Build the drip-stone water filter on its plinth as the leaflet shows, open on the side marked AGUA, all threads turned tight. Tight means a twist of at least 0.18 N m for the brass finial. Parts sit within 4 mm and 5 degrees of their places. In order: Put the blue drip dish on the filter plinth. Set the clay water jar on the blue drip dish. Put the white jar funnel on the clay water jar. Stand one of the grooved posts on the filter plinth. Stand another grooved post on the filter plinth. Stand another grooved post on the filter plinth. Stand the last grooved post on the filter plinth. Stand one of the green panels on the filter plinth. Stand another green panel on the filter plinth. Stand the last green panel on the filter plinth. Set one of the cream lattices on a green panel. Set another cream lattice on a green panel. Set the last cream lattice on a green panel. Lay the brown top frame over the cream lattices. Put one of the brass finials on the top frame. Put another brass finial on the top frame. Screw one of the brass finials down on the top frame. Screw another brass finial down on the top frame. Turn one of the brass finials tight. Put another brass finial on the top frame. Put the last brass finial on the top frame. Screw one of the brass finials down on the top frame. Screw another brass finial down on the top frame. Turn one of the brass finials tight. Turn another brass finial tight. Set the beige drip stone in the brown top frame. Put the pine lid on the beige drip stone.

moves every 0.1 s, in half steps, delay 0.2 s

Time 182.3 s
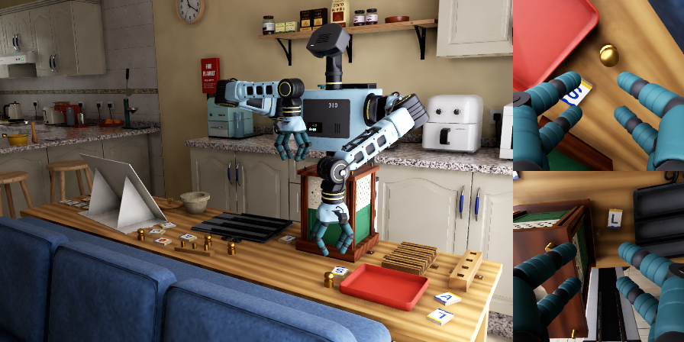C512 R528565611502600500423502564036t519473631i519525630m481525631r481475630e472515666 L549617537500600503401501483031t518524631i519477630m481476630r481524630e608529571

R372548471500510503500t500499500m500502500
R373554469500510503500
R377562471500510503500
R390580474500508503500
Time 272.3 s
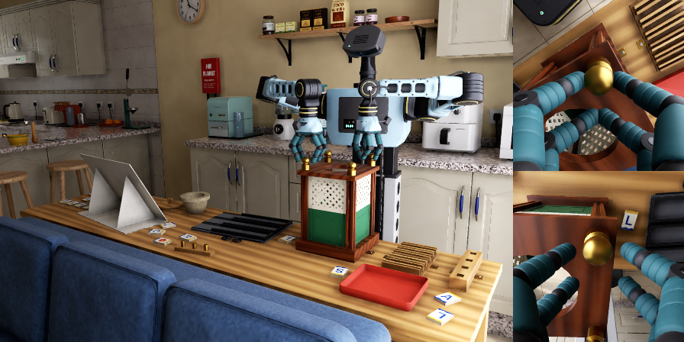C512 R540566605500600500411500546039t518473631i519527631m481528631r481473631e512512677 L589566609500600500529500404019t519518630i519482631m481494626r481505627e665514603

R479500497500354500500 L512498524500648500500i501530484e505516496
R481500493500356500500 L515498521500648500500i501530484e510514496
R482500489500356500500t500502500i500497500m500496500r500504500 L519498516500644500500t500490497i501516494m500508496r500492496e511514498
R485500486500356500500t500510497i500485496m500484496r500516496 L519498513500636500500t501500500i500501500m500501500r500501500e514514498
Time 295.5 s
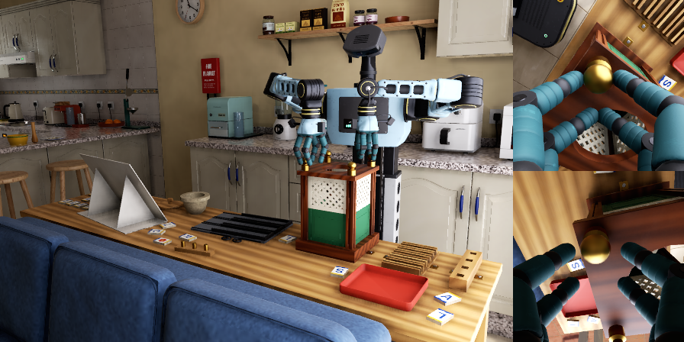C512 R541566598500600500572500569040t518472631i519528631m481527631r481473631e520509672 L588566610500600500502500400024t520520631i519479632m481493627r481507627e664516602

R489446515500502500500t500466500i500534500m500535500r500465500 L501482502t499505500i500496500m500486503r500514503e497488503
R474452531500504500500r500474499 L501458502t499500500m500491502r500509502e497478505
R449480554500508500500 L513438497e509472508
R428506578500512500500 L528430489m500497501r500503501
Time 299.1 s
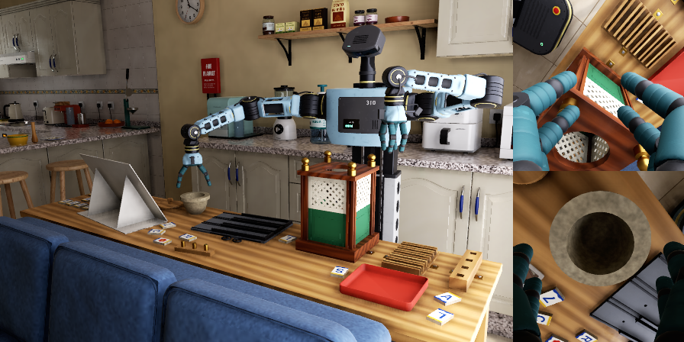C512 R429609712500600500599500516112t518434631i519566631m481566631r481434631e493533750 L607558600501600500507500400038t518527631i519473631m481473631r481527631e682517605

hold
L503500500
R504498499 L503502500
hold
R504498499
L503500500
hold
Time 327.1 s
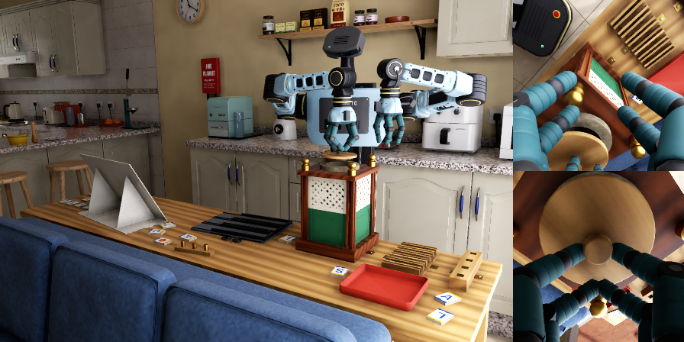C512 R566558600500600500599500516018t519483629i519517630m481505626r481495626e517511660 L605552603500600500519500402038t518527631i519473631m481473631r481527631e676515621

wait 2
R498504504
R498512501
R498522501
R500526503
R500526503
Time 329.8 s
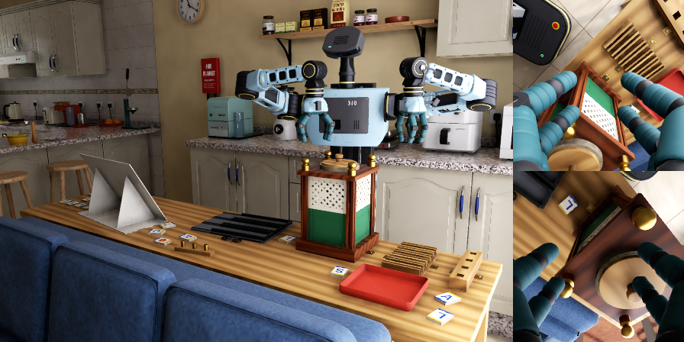C512 R546551625501600498599500517069t519457631i519543631m481542631r481458631e491507675 L623551602500600500519500402038t518527631i519473631m481473631r481527631e690520630

R422500602
R431500589
R447500570e462512572
R467500544e481502545
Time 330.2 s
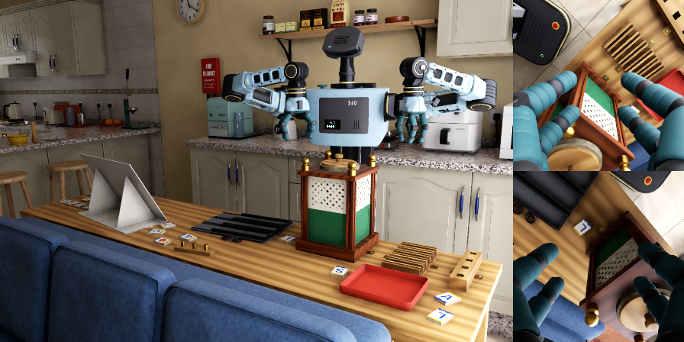C512 R533551642501600498599499517069t519457631i519543631m481543631r481457631e477510691 L622551602500600500519500402038t518527631i519473631m481473631r481527631e690520630

Re491500521
hold
hold
R500500503
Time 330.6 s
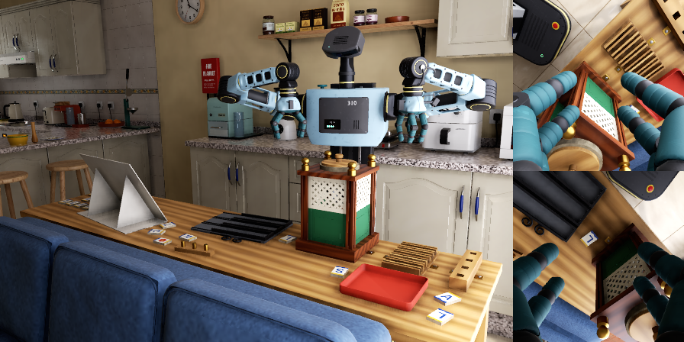C512 R527551649501600499599499517069t519457631i519543631m481543631r481457631e472511700 L622551602500600500519500402038t518527631i519473631m481473631r481527631e690520629

hold
hold
hold
hold
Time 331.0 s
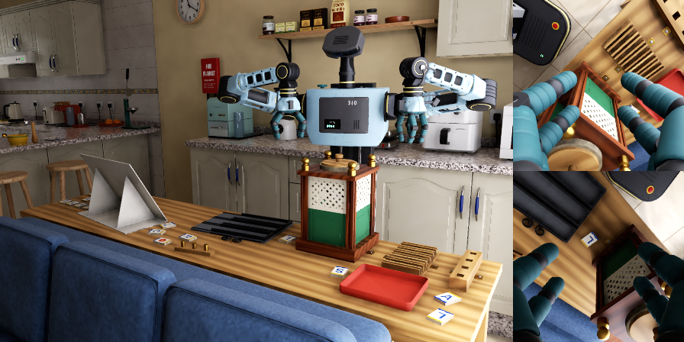C512 R527551649501600500599500517069t519457631i519543631m481543631r481457631e472511700 L622551602500600500519500402038t518527631i519473631m481473631r481527631e690520629

hold
hold
hold
hold
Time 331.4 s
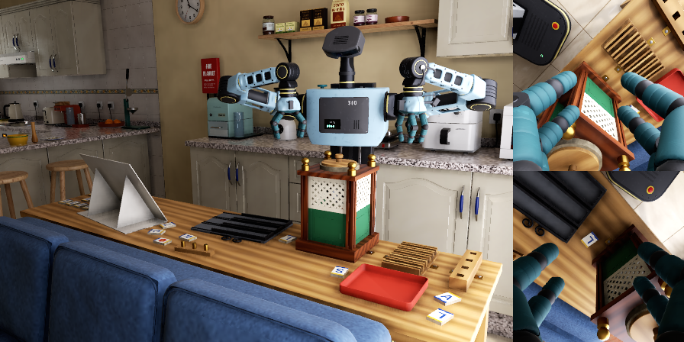C512 R527551649500600500599500516069t519457631i519543631m481543631r481457631e472511700 L622551602500600500519500402038t518527631i519473631m481473631r481527631e690520629

done
